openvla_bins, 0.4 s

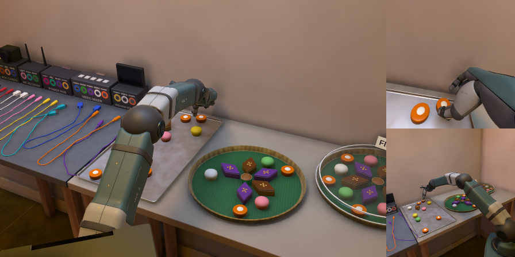R 30 -69 1578, -20 54 82, 71 -49 50, 30, tips 15 16 124, 15 78 125, 6 44 74. Base. Camera 849, -3 -84 -54

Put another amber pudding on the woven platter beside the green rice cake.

128 137 134 128 128 128 81 128 128 128 128 128 128 128 128 128 128 128 128
